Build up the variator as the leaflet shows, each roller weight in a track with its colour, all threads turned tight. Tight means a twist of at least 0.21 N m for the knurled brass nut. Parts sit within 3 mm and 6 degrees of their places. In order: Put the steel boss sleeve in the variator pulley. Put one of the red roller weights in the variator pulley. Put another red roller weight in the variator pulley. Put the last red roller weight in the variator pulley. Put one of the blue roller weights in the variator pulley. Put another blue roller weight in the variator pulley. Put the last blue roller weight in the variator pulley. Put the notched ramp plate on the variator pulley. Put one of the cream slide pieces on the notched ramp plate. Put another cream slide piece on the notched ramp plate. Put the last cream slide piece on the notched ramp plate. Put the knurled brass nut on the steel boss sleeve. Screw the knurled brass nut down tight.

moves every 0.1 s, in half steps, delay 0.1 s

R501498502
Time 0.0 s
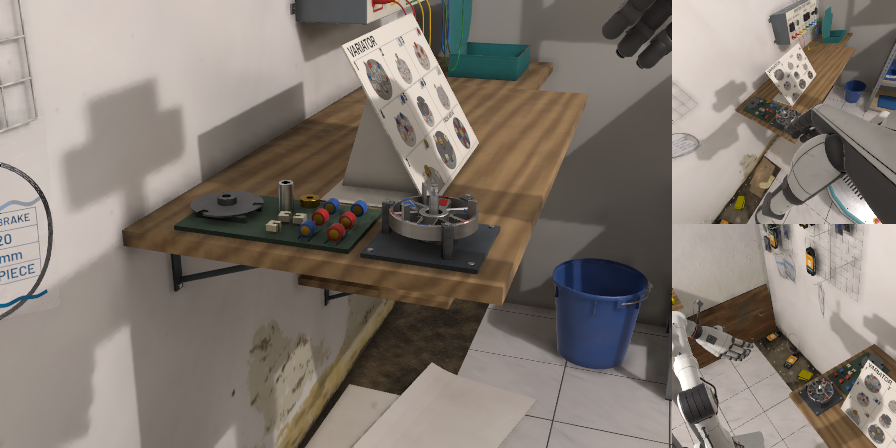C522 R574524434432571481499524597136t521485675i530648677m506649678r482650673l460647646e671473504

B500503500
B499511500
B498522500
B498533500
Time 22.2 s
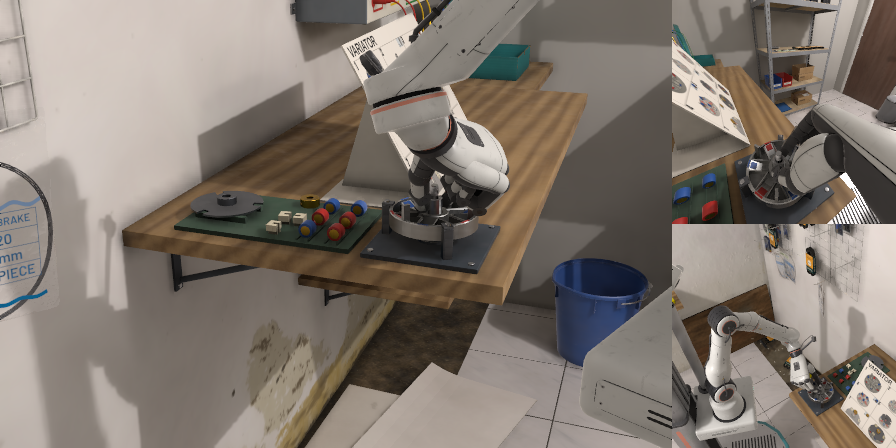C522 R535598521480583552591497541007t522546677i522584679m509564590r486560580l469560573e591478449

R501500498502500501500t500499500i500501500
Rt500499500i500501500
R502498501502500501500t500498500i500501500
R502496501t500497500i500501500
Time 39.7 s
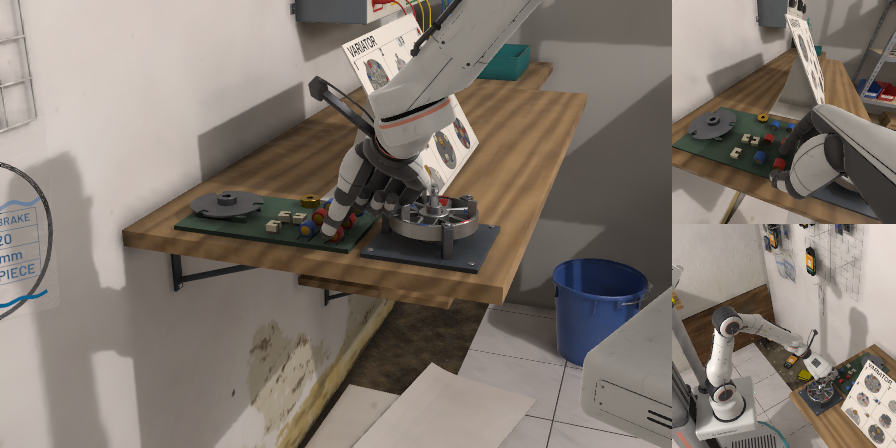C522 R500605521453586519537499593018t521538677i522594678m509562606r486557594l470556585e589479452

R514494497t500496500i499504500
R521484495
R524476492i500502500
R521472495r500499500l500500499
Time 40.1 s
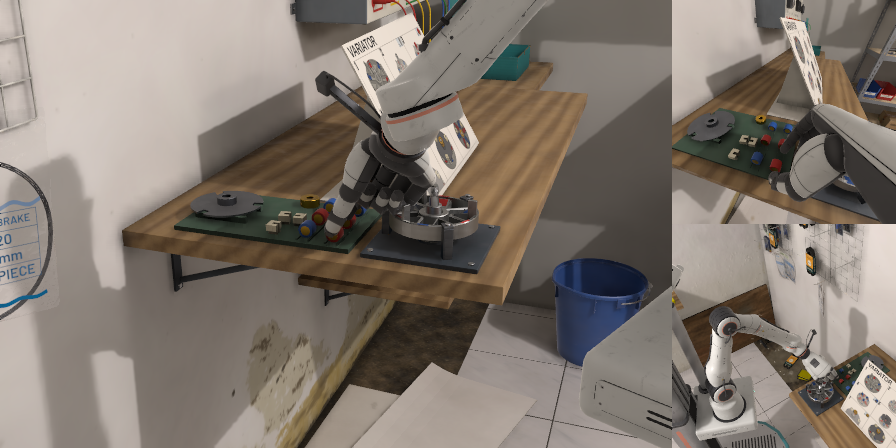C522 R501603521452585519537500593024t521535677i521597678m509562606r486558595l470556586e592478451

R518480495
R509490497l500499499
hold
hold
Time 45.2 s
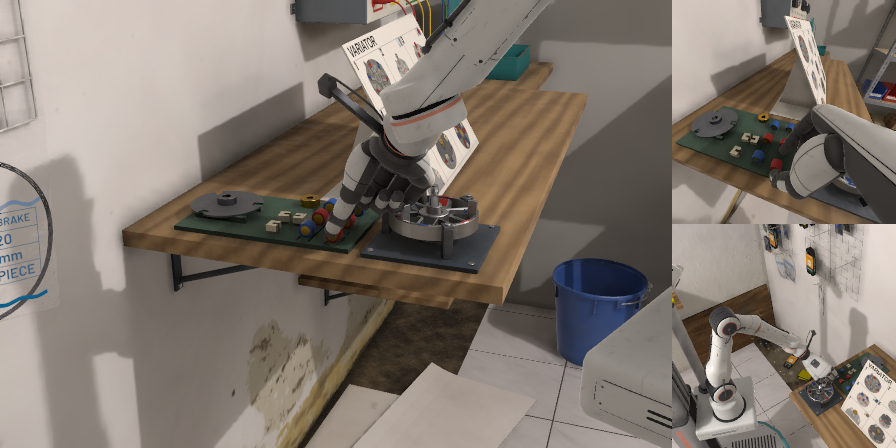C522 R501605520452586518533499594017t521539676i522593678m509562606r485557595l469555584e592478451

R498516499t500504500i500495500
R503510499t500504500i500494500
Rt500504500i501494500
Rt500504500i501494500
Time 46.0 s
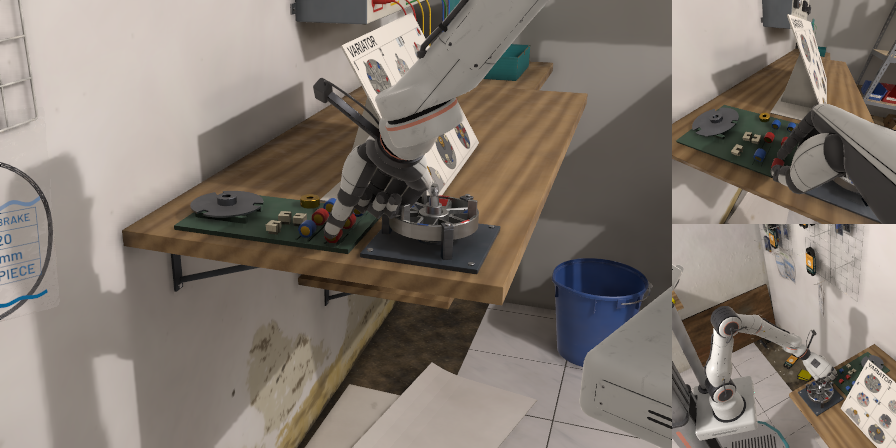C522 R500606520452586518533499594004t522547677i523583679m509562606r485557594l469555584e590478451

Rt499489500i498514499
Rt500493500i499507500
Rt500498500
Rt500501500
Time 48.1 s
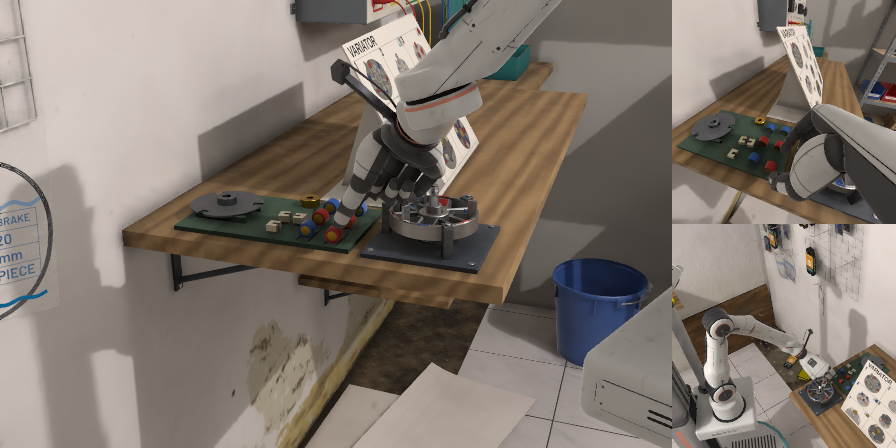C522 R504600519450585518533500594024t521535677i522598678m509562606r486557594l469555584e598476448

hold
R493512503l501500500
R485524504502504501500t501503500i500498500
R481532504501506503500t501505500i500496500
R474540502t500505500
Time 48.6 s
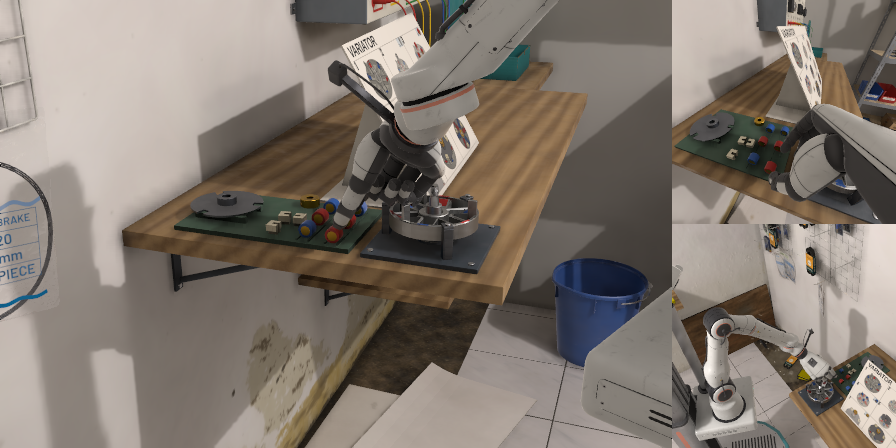C522 R504600520452586519535499594023t521536677i522597678m509562606r486557594l470556583e596476449

R473542504501504510500t500504500i500496500
R486532503503506509500t500504500i500496500
Rt500504500i500496500
Rt500504500i500495500
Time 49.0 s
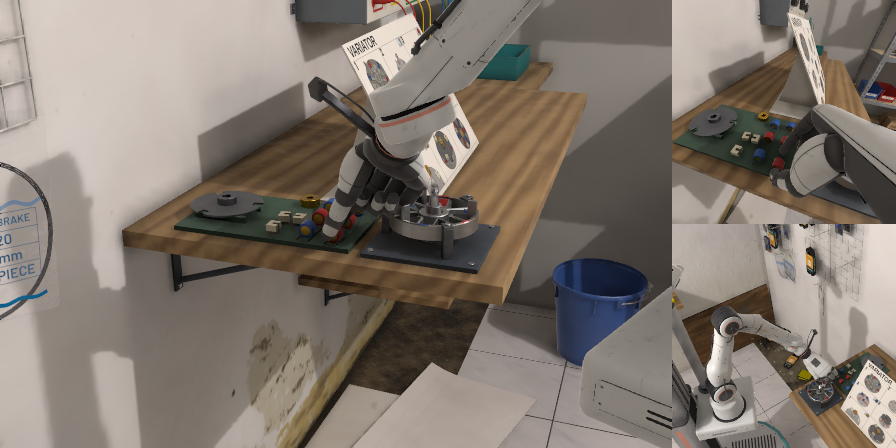C522 R500606521454587519536499593014t522542677i522593678m509562606r486556594l470556584e589479451

Rt500504500i500495500
Rt500504500i500495500
Rt499504500i500495500
Rt499504500i500495500
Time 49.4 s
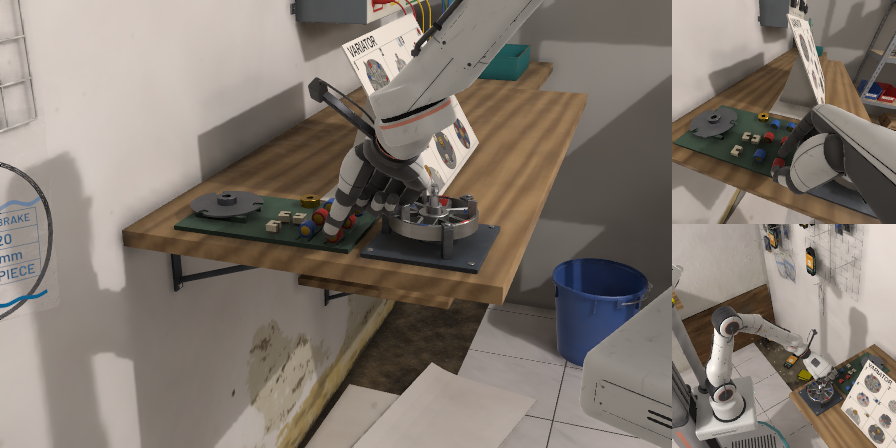C522 R500606520453586519535499593006t522547677i522587678m509562606r486556594l470556584e589479451

Rt500505500i501495500
Rt500501500i500499500
Rt500499500i500501500
Ri500502499
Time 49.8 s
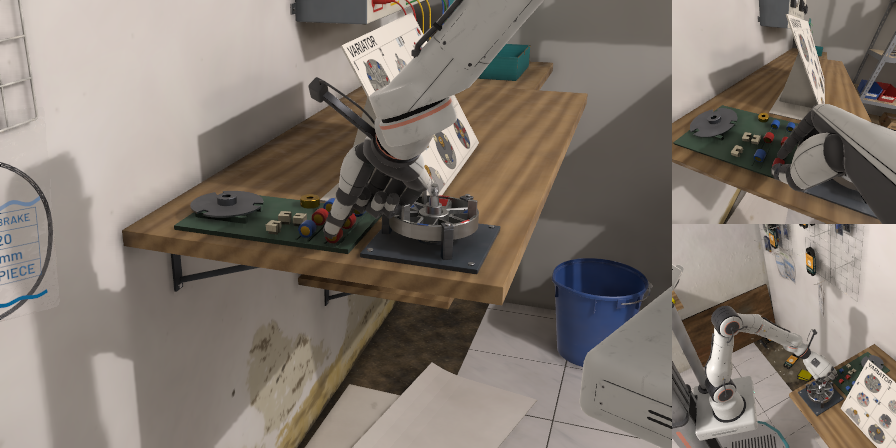C522 R500605520453586519536499593002t521549677i522584679m509562606r486556594l470556584e589479451

Rt500498500i500502500
Rt500497500i499503500
Rt500496500i499503500
Rt500493500i499507500
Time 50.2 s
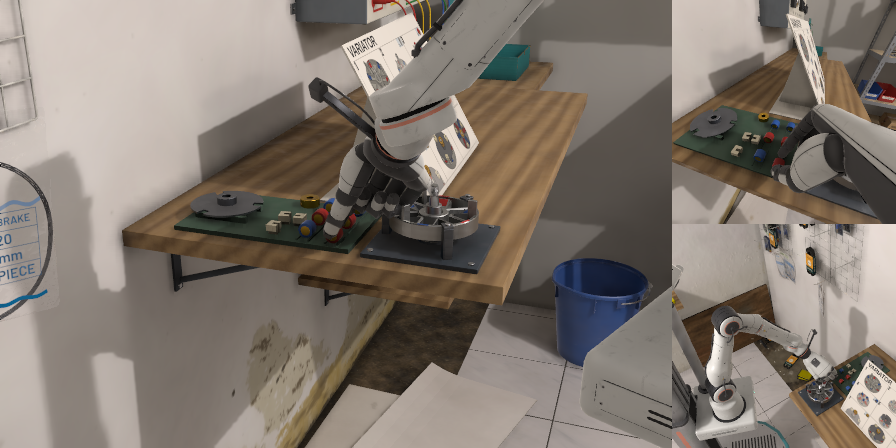C522 R500606520453586519535499593006t521547677i522586679m509562606r486556594l470556584e589479451

Rt500494500i499507500
hold
hold
Ri500501500
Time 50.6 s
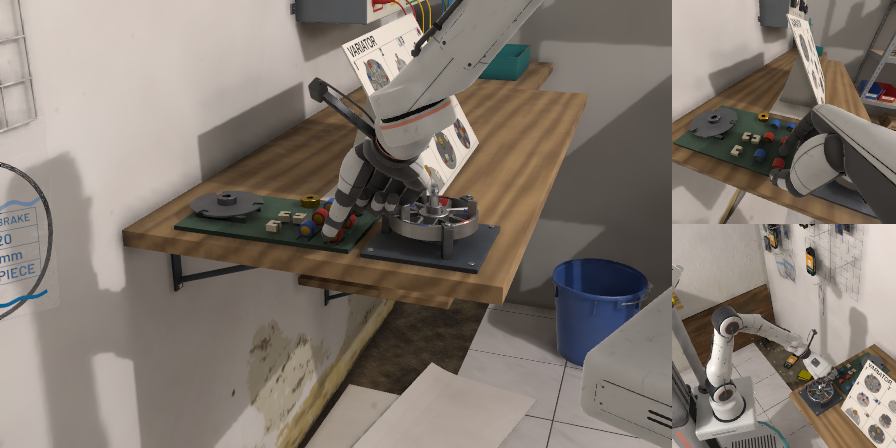C522 R500606520453586519535499593017t521540677i521593678m509562606r486556594l470556584e589479451

Rr500501501l500499501
hold
hold
Rr501501500
Rl501500500
hold
Rr500501501
R504510498
hold
hold
Rl501500500
hold
hold
hold
hold
Rl500501500
hold
Rr500501501l499500500
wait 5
Rl501499500
hold
hold
hold
hold
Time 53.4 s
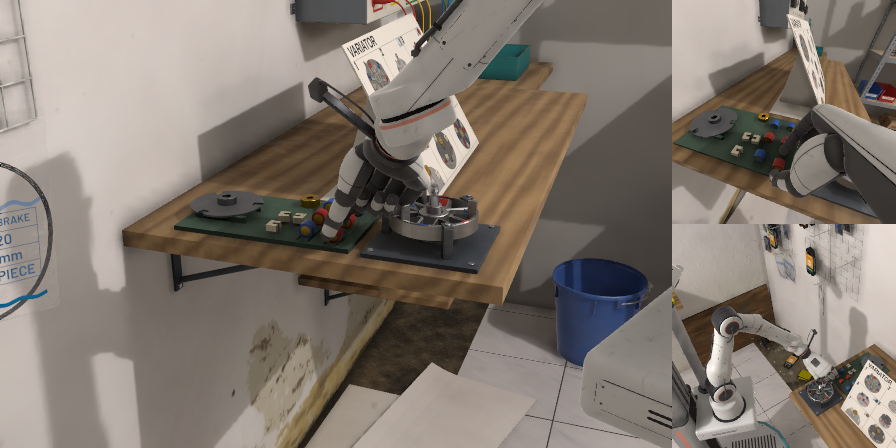C522 R499605521453586519535499594017t521539677i521593678m509562606r486557594l470555585e589479451

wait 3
Rr501501501
Rl501500499
hold
R504510498
hold
hold
Rr500501501
hold
Rr499500501
hold
hold
R504508498r500501501
hold
hold
R505504496t500498500i500502500l499500500
R512494493t500495500i500505500
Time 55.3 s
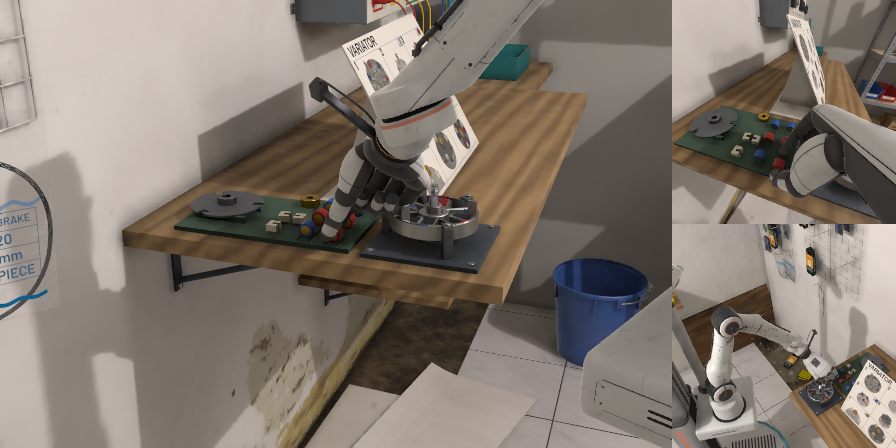C522 R500605520453586519535499594017t521539677i521593678m509562606r486557594l470555585e589478451

R520484492
R524474490
R521474490l501499499
R520482492r500500499
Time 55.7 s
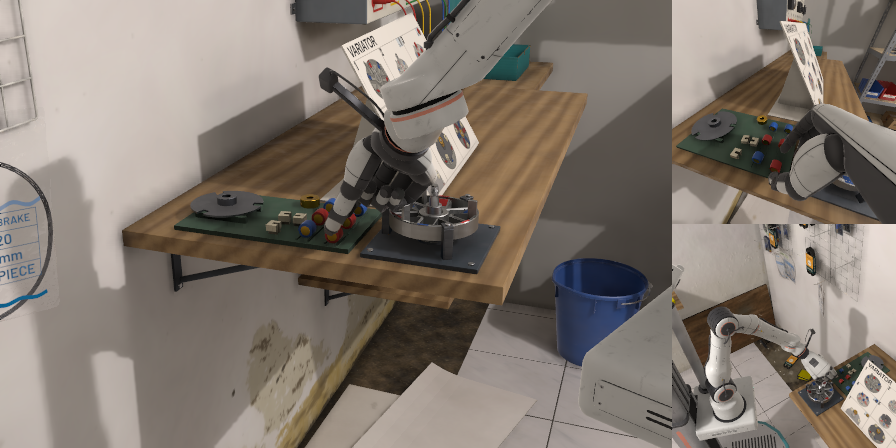C522 R502602520451585519535500594024t521534677i522598678m509562606r486558595l470556585e594477450

R511492495l500499499
hold
hold
hold
R493484503497502491500
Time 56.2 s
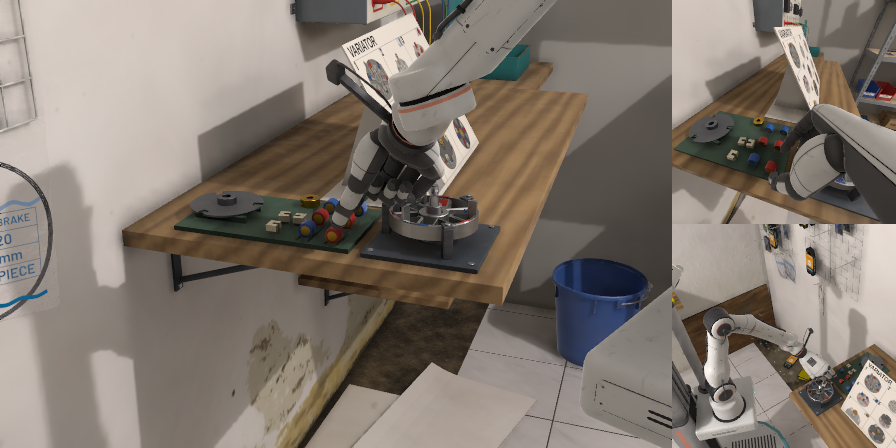C522 R504600519451585520537500593024t521534677i522598678m509562606r486557594l470555584e597476448

R487468506490502479500
R479472505487502469500
R478488507484500463500l500501500
R477504506484500463500
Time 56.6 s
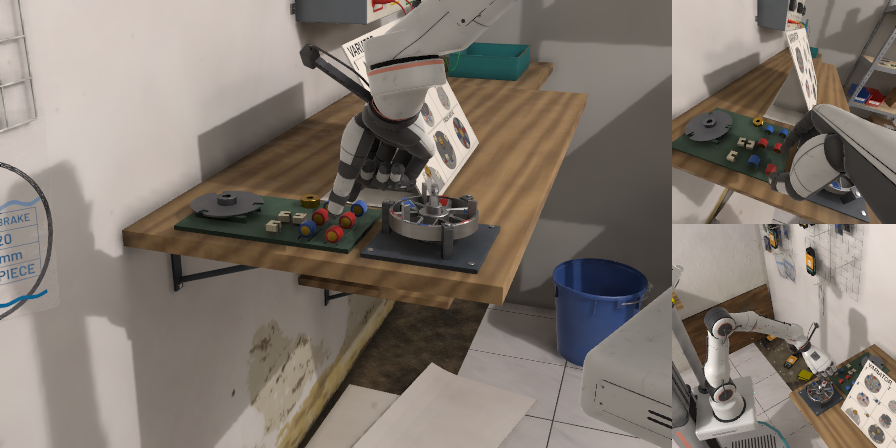C522 R502596519464592515538500593024t521534677i522598678m509562606r486557594l470555584e595477449

R479514505485500468500
R489514502491500482500
R499506502
hold
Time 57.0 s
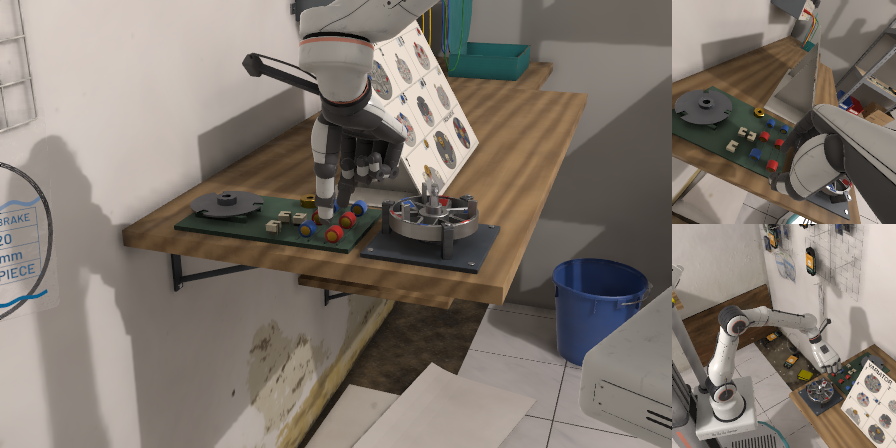C522 R499599520486599505538501592024t521534677i522598678m509562606r486558594l470556584e583481454

hold
hold
R502498501500500500500
hold
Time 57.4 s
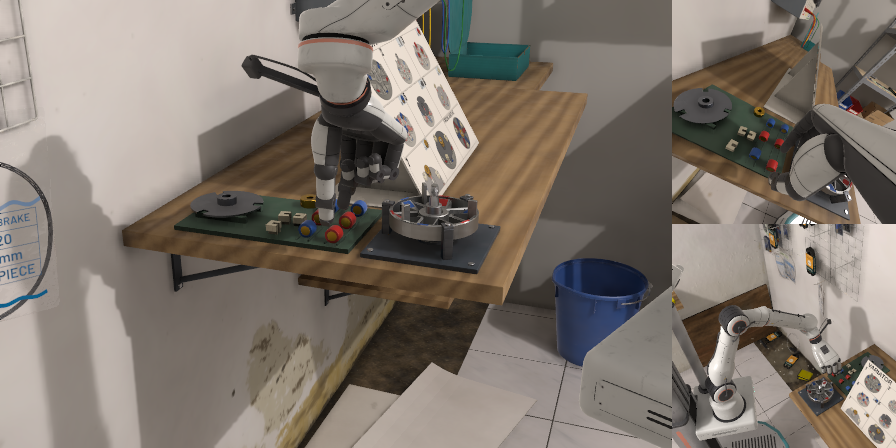C522 R499599520486599505538501592024t521534677i522598678m509562606r486558594l470556584e583481454

R499510502500498500500
R498522503501498498500t501504500i500497500
R499528504501498498500t501507500i500494500
R501526503500498500500t500507500i500494500
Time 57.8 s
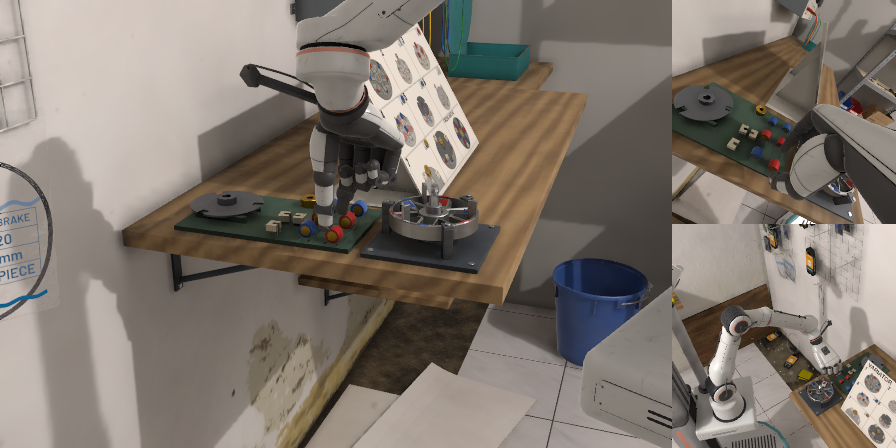C522 R498602521487599505537500593021t521537677i522596678m509562606r486558594l470556584e581482454

R501520503500498500500t500506500i500494500
R501512503t499505500i500494500
Rt500506500i500494500
R503500499t500506500i501493500
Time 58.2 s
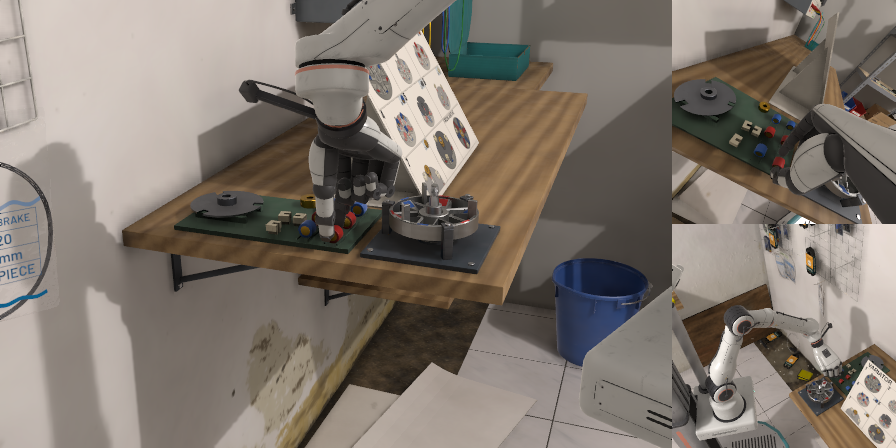C522 R498606521487599505536500593009t521545677i522588679m509562606r486558594l470556584e578484455

Rt500506500i501493500
Rt500503499i500498499
R503498499t500505498i500494498m500500499r500500499
Rt501510496i502490496m500500495r500500496l501500497
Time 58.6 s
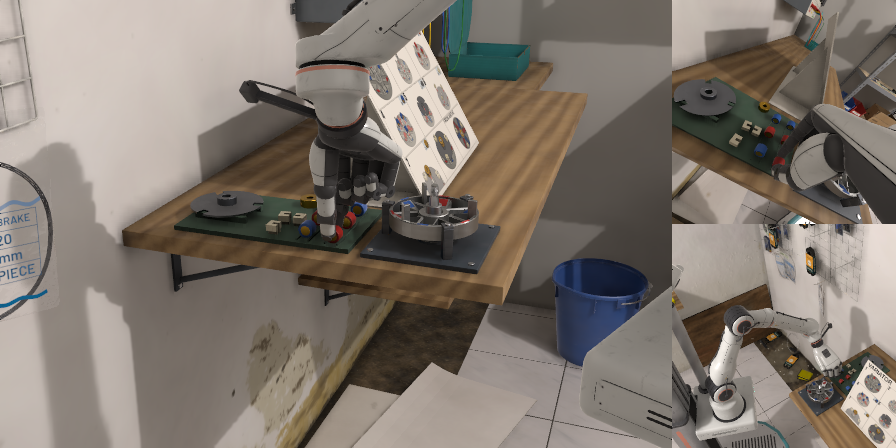C522 R498606521487599505536500593003t521549677i522584678m509562606r486558594l470556584e578484455

Rt501514496i502486496l501501496
Rm500500495r500500496
Rm500500495r500500496l501501496
R503496499r500500496
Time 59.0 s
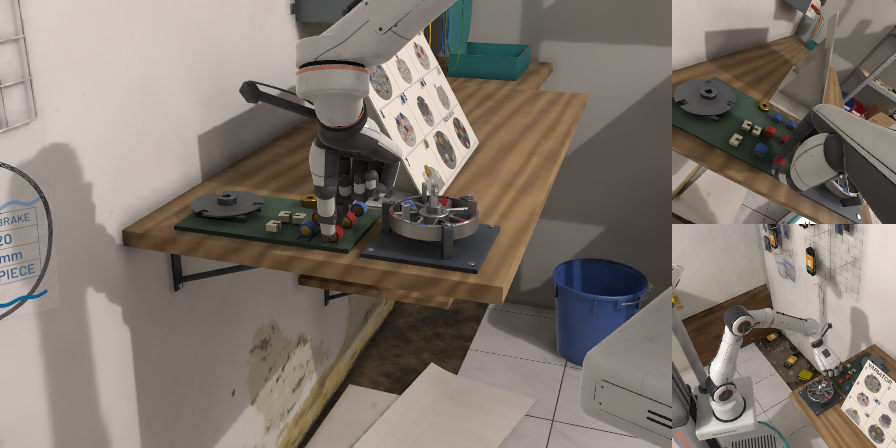C522 R498606521487599505536500593002t521549677i522583678m509562600r486558589l470557580e578484455

Rm500500496r500501496l500501497
Rm500500496r500501496l500501497
hold
Rm500500496r499501496l500501497
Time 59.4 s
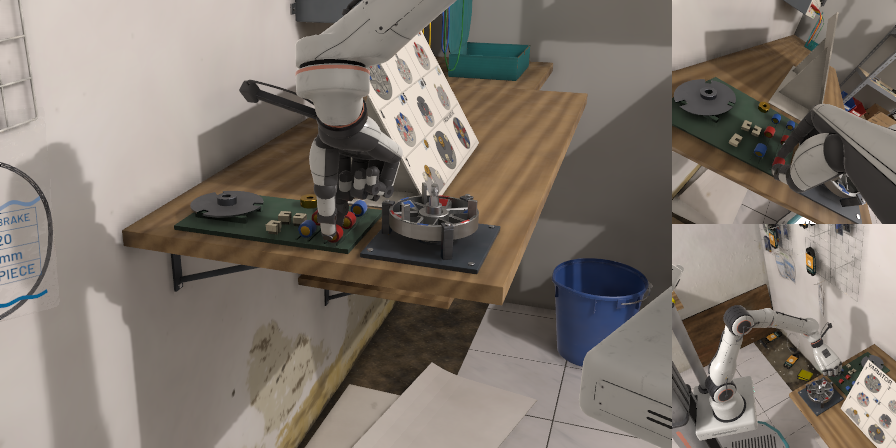C522 R498606521487599505536500593002t521549677i522583678m510562595r486558584l470558576e578484455

R504484501
R507454500500502500500m500501496r500501497l500501498
R527432496498510499500r500502498
R564428490498524496500
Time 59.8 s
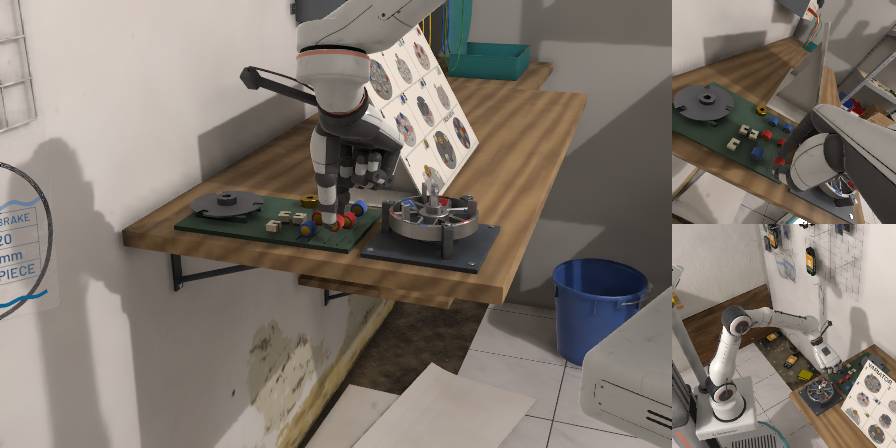C522 R499600521487599505538500593003t521549677i522583678m510563590r486559580l469559573e581482455

R599436489497536493500
R616444489496542492500
R624452487492546490500
R624458487490548486500
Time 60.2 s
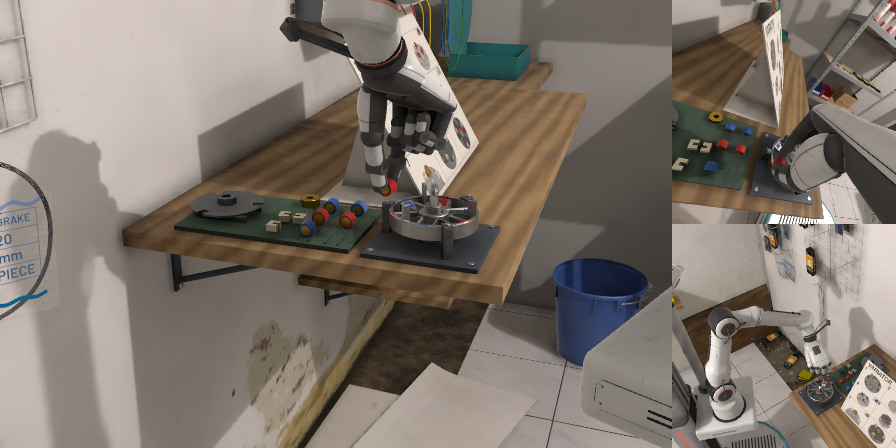C522 R520586519492600506561500579003t521549677i522583678m510564589r486560580l469559572e593477451

R603482490490540486500
R562522494492524490500
R528542497494510494500
R510528499
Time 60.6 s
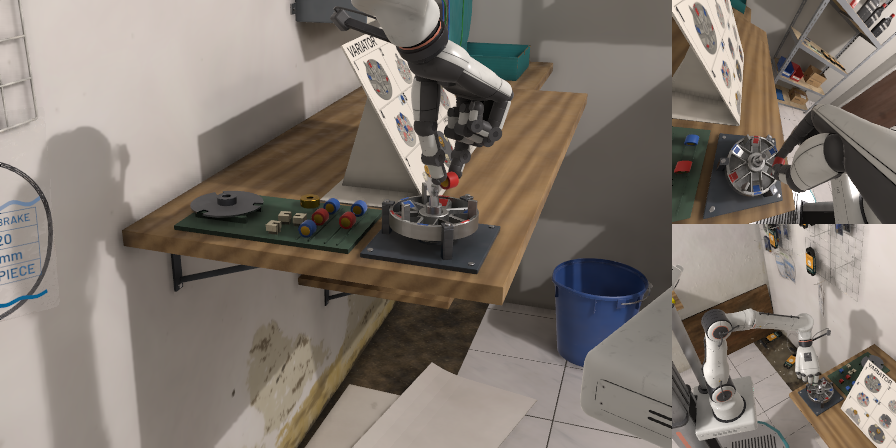C522 R539586516499600501578501562003t521549677i522583678m510564589r486560580l469559572e600475449

R504508501
hold
hold
hold
R503514499
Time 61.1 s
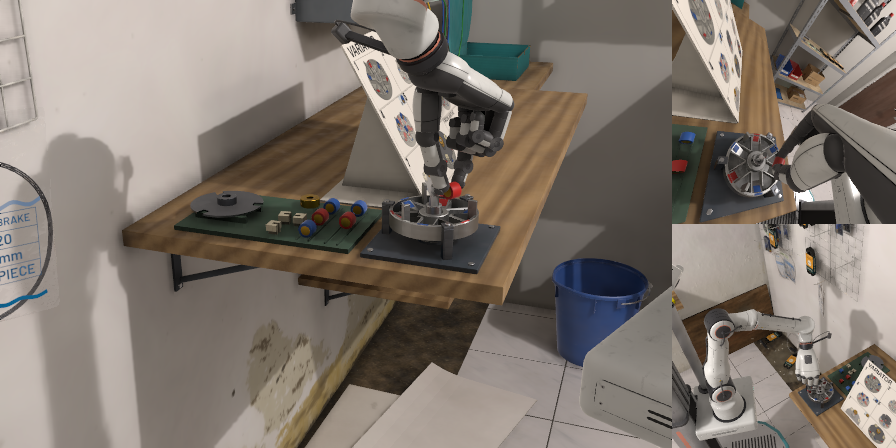C522 R539588517500600500578500562003t521549677i522583678m510564589r486560580l469559572e598476451

R503528499500502500500
R502534501
R501528503
R503522502
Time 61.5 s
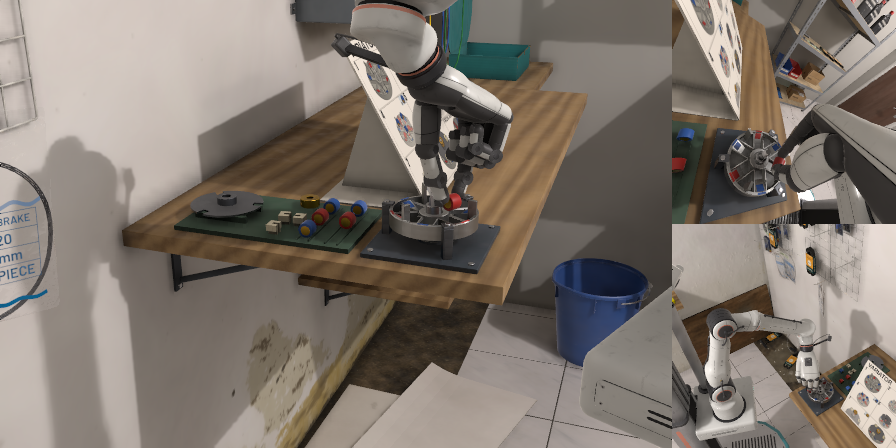C522 R539593517500600500579500561003t521549677i522583678m510564589r486560580l469559572e596477452

R504518501
R503514499
R502508501
R502504501500502500500
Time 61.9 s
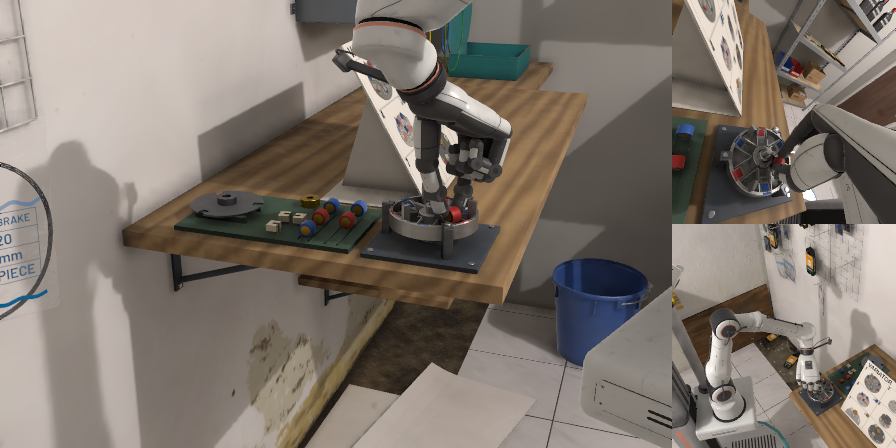C522 R540598517500600500579500561003t521549677i522583678m510564589r486560580l469559572e594477453

R503500499
R503498499500500500500
hold
Rt502509497i502490497
Rt501503499i501497499
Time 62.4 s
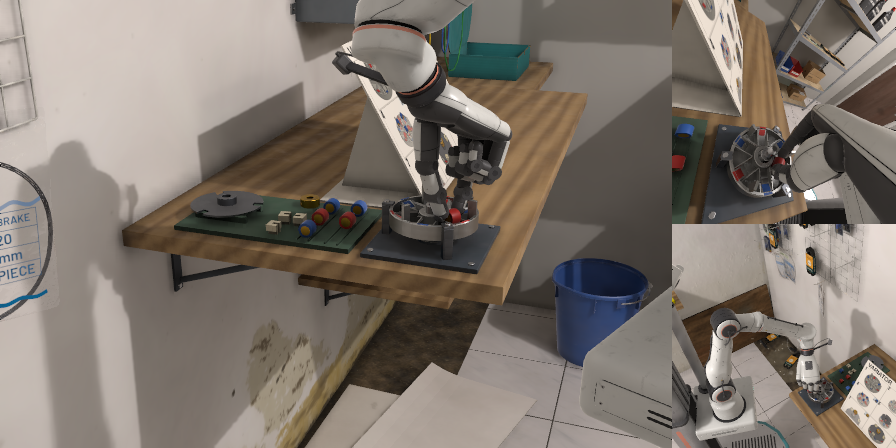C522 R540598517500600500579500561003t521549677i522583678m510564589r486560580l469559572e593478453

R501500498502500501500t500499500i500501500
hold
R503498499502500501500t499498500i499502500
R503498499502500501500t500498500i500502500
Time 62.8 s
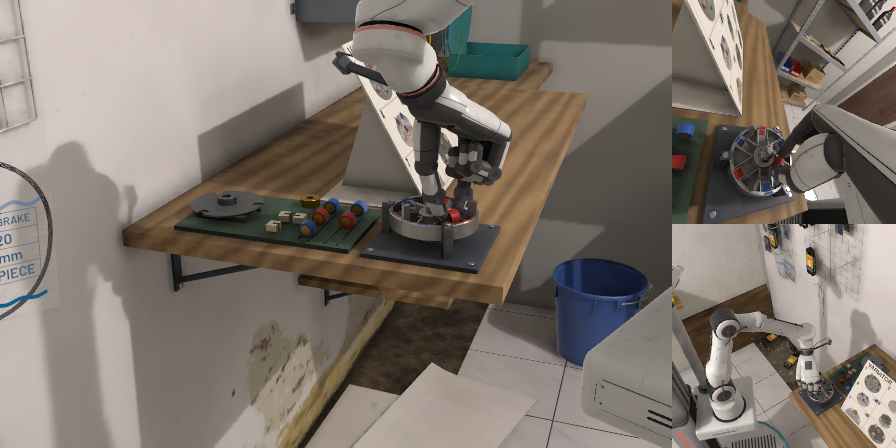C522 R539598517500600501579500561005t522548677i522585679m510564589r486560580l469559572e593477453

Rt500496500i499505500m500499502r500499502l500499502
R502492501502500501500i499504500m500500503r500496504l500500504
R502484501t500499500i499502500m499499510r500498508l500500505
R503474499502500501500t500495500i500505500m499500507r500499507l501498505
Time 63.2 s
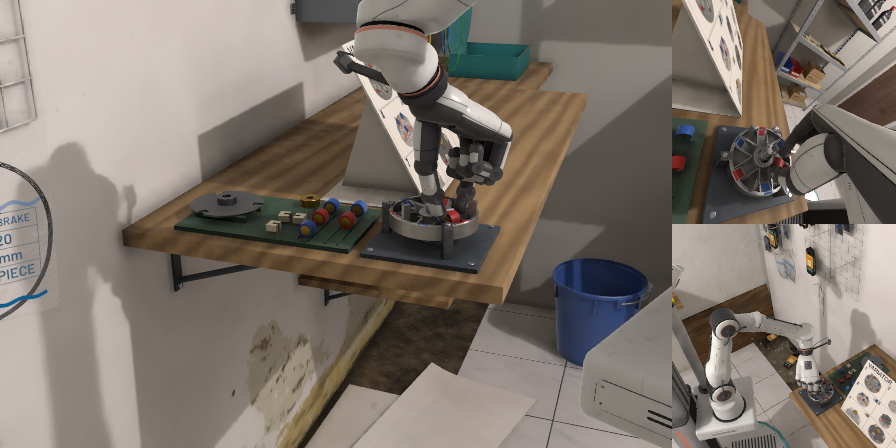C522 R540598517499600502579500561011t521544677i522589679m510563591r486558582l469559574e594477453

R500462500t500491500i500508500m500500504r500500504l500499504
R497448501502498501500m500500503r500500503l501497505
R489444505502496504500m500500503r500500503l501498504
R457468521511482509500m500500503r500500503l501498504
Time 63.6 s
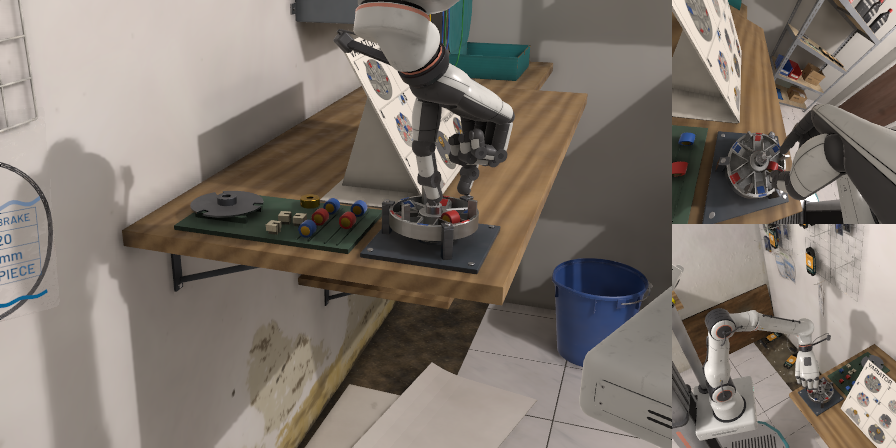C522 R539590517498600503579499561022t521536677i522597679m509562599r486557589l469557581e598476450

R421500539519466518500m500500503r500500503
R399526546522458522500i500500499m499500503
R394534550519454525500m499500503
R393538551515454524500
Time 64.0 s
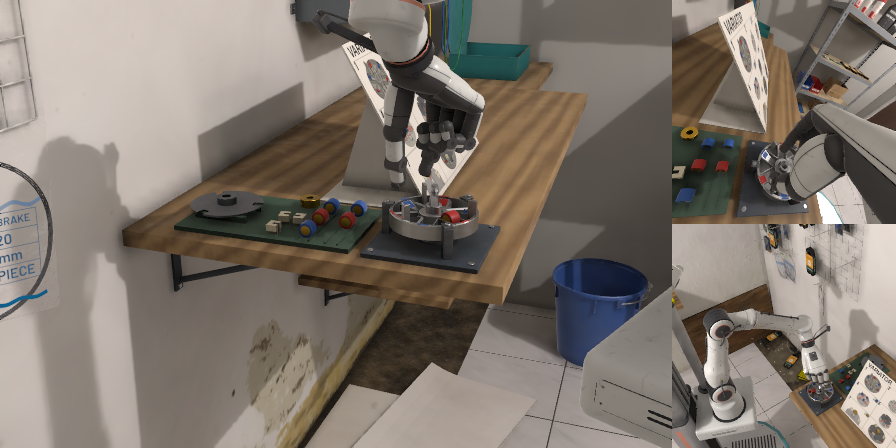C522 R524588525486598512564499577024t521535677i522598678m509562603r486557593l470555585e597476450

R402538550512458522500
R421540539508468517500m500500501
R447538525504480512500
R472526513504490508500
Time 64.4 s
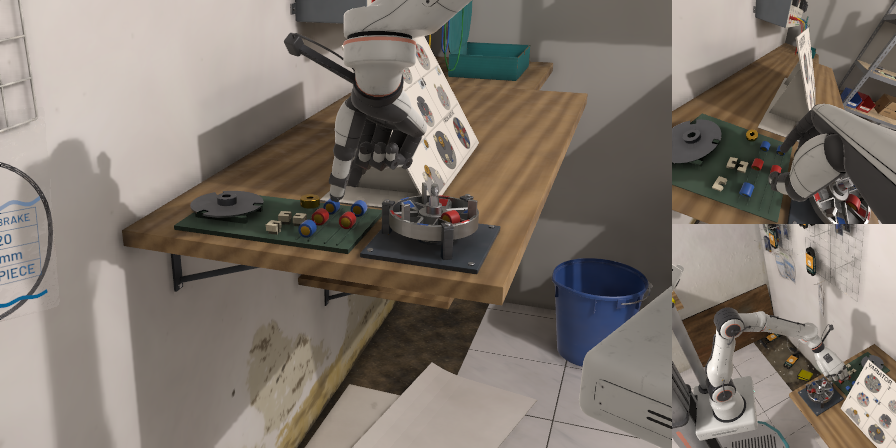C522 R501596535469594513539500592024t521535677i522598678m509562605r486557593l470555585e589479455

R492510504504496505500
hold
R503498499
hold
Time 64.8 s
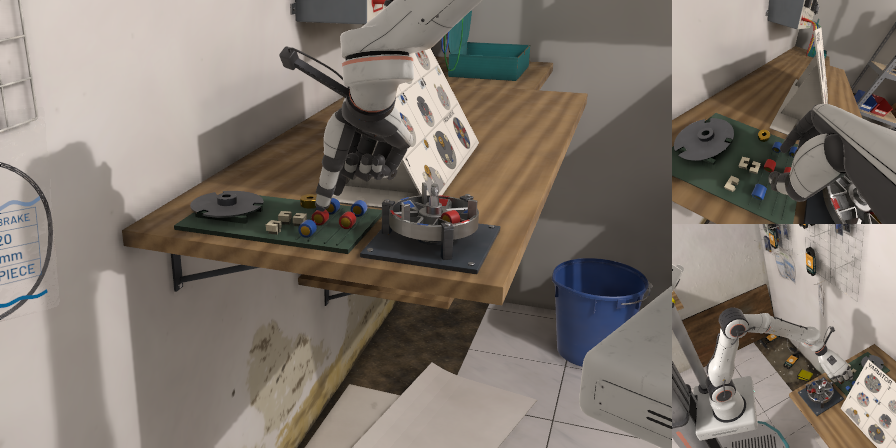C522 R497600537465593513534500594024t521535677i522598678m509562605r486557593l470555585e586481457

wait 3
R501500498
hold
R503500499
hold
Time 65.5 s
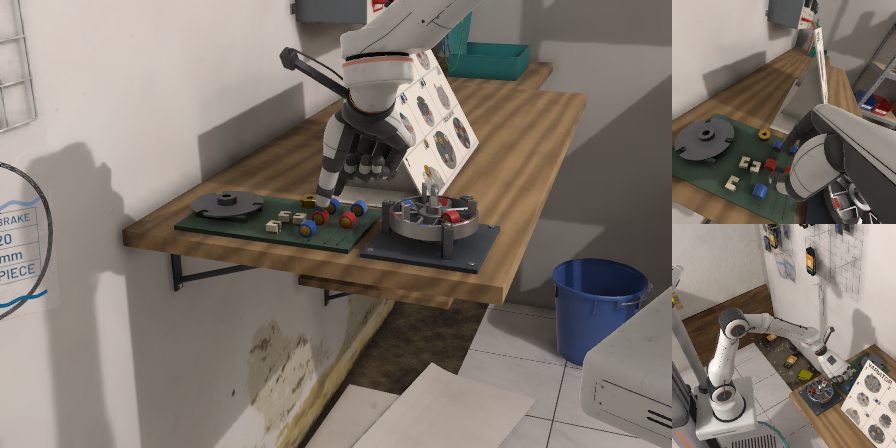C522 R497600537465593513534500594024t521535677i522598678m509562605r486557593l470555585e586481457

hold
R499510502
R493522503t500503500i499498500
R492526504t500506500i499496500
R492522504499500502500
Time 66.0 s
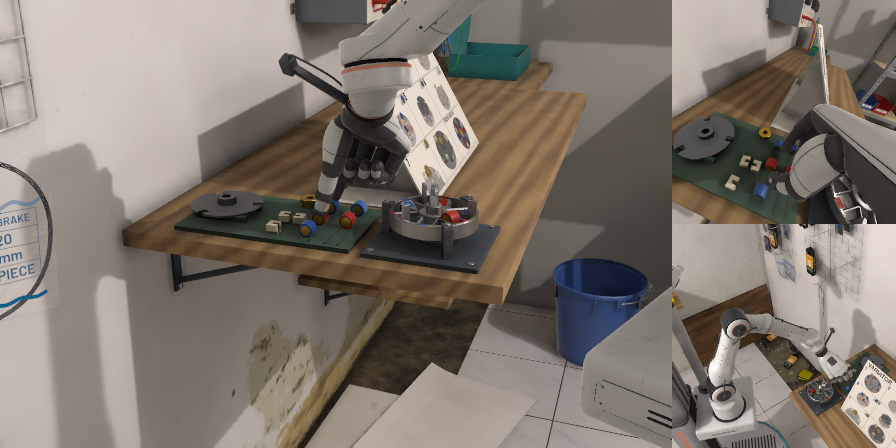C522 R496603537465593513534500594023t521536677i522598678m509562605r486557593l470555585e584482458

R495516504t500505500i500495500
R499508502t500505500i500495500
Rt500504500i500495500
R503500499t500504500i500495500
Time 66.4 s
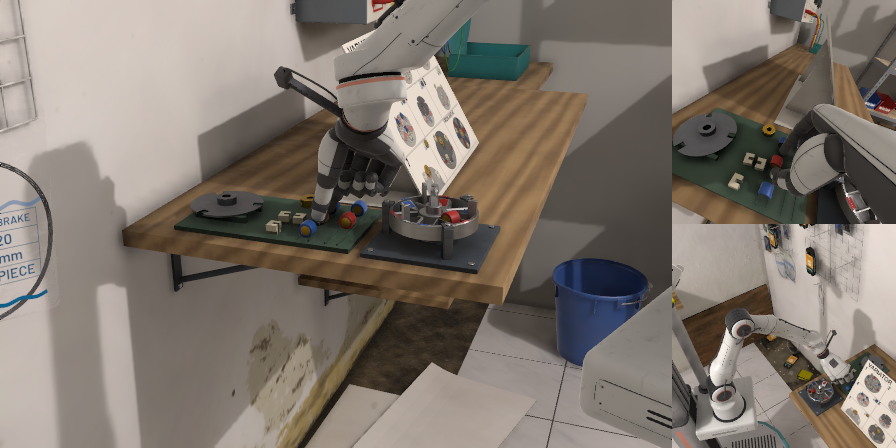C522 R495607538465593513534500594013t521543677i522593678m509562605r486557593l470555585e581483460

Rt500504500i500495500
Rt500505500i501495500
Rt500505500i501495500
Rt500505500i501495500
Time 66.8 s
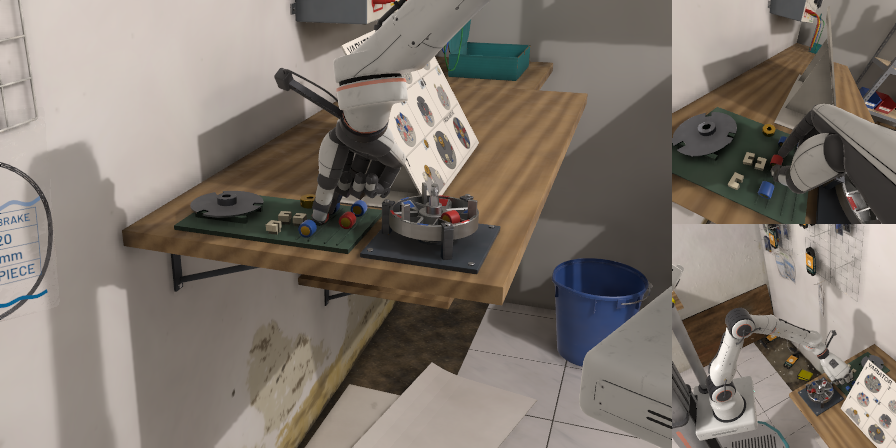C522 R495607538465593513534500594005t522548677i522587678m509562605r486557593l470555585e581483460

R503494499t500503499i500497499
R503476499t501507497i501492497m500500497r500500497l501501497
R506456499498498499500t501512496i501488496m500499495r500500496l501501496
R524440490497490493500m500500495r500500496
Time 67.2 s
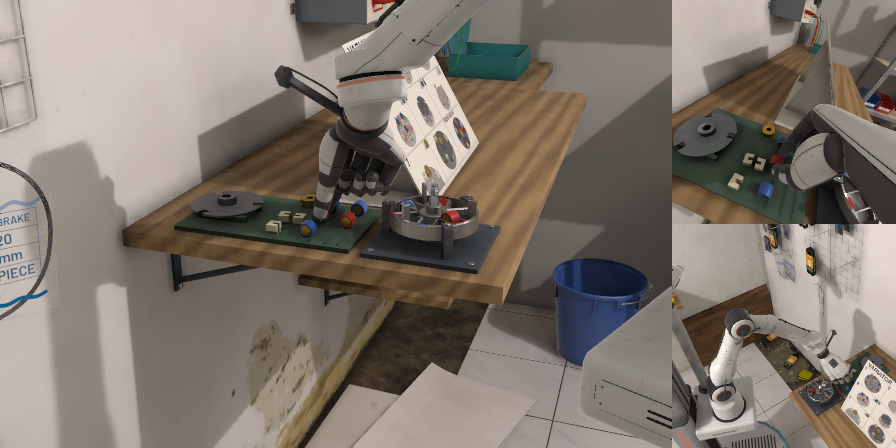C522 R495605538465593513534500594003t522549677i523585678m509562605r486557592l470555584e582483459

R546434478496480485500t501513496i502488496m500500495r500500496l501501496
R572442464494468477500m500500496r500500496
R592452453493458467500m500500496r500501496l501501497
R598458448496454463500m500500496r500501496l500501497
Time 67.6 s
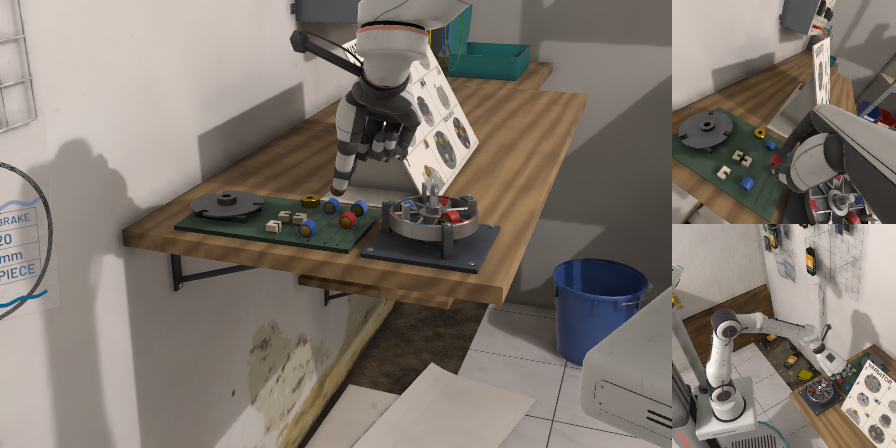C522 R504592533474596506520500598002t522550676i523584678m509562598r486557587l470557579e596477453

R592464449496456466500m500500496r499501496l500501497
R572490461498468474500m500500496r499501496l500501497
R543518476498482484500m500500496l500501497
R519522489499490490500m500501496r500502498l500501498
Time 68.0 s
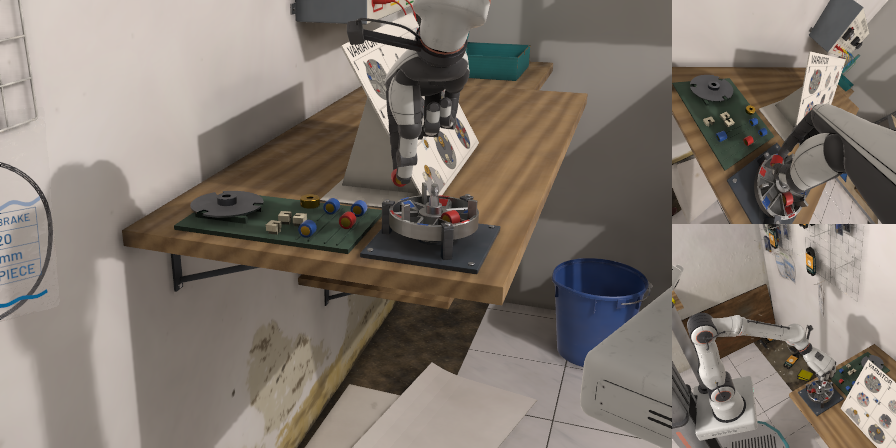C522 R524586522496600500490499599002t522550676i523584678m509563593r486558582l470558575e614473443

R507508497
R503502499
R503500499r499502499l500500499
hold
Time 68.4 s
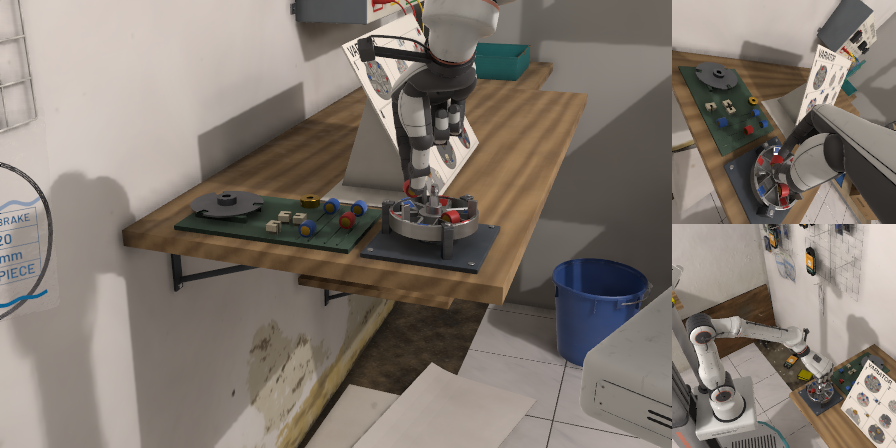C522 R527589521500600500485500599002t522550676i523584678m509564590r486560580l469559573e614473443

hold
R502512501
R502526501
R502530501
